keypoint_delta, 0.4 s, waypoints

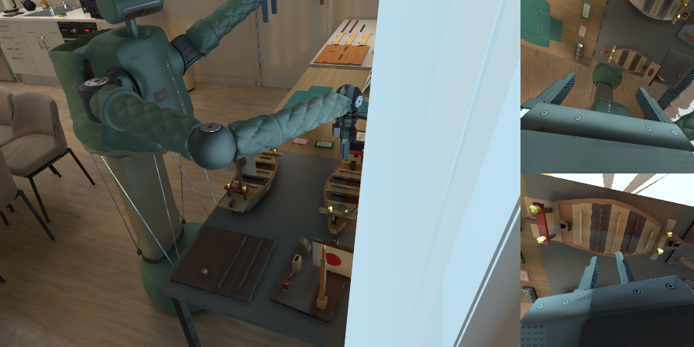R 244 702 1065, 0 100 0, 1 0 -100, 30. L 14 285 1347, 0 100 0, -26 0 -96, 110. Camera 907, -5 58 81, 100 8 0

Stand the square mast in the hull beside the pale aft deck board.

R458471361508499499493499500 L499499499
